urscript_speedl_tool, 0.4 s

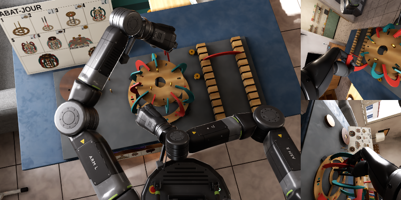R -11 1009 230, 10 82 56, -93 -12 34, 0, tips 15 38 124, 25 52 126, 6 54 126, -10 43 56, -22 42 51. L 40 898 441, 11 94 32, -95 0 32, 0, tips 14 -41 123, 24 -50 124, 6 -53 125, -10 -43 56, -22 -42 51. Base. Camera 1165, -1 96 27, 100 1 0

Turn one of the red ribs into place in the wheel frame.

speedl(in_tool([0.005, -0.001, 0.009, 0.00, 0.00, 0.00]), a=5) # right
rq_move(255) # right
set_thumb([0.000, 0.000, 0.000]) # right
set_index([0.000, 0.000, 0.000]) # right
set_middle([0.000, 0.000, 0.000]) # right
set_ring([0.000, 0.000, 0.000]) # right
set_little([0.000, 0.000, 0.000]) # right
speedl(in_tool([0.000, 0.000, 0.000, 0.00, 0.00, 0.00]), a=5) # left
rq_move(255) # left
set_thumb([0.000, 0.000, 0.000]) # left
set_index([0.001, -0.003, 0.001]) # left
set_middle([0.000, 0.000, 0.000]) # left
set_ring([0.000, 0.000, 0.000]) # left
set_little([0.000, 0.000, 0.000]) # left
set_base([0.000, 0.000, 0.000])
